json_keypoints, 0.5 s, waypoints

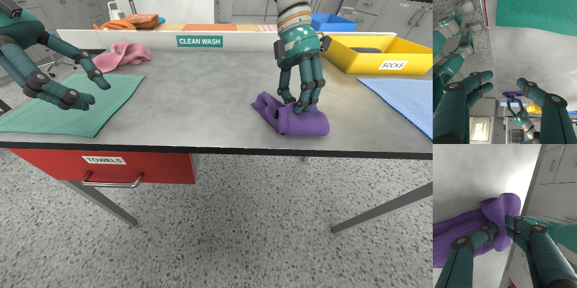R 435 -244 846, -59 -10 -80, -79 -14 60, 5, tips 0 -18 145, 12 5 147, -12 4 148. L 469 162 902, -12 -57 -82, 98 -21 0, 41, tips 0 29 146, 12 -28 147, -12 -28 147. Base. Head -10 48. Camera 186 -14 1036, 66 -12 -74, -17 -98 0
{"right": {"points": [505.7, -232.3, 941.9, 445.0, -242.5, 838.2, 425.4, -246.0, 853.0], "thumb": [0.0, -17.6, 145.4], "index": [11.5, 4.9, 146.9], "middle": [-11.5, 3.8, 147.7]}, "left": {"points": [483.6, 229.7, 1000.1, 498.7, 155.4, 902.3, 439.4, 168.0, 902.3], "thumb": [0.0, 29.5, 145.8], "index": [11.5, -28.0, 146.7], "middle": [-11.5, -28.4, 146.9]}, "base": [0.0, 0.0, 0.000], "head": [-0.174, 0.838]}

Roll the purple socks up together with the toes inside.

{"right": {"points": [498.0, -233.7, 939.1, 432.3, -244.6, 838.8, 416.8, -247.4, 851.2], "thumb": [0.0, -4.6, 140.6], "index": [11.5, -4.2, 142.7], "middle": [-11.5, -7.8, 142.0]}, "left": {"points": [483.5, 229.6, 1000.0, 498.7, 155.3, 902.1, 439.2, 168.0, 902.1], "thumb": [0.0, 29.0, 146.2], "index": [11.5, -27.8, 146.7], "middle": [-11.5, -29.0, 146.2]}}
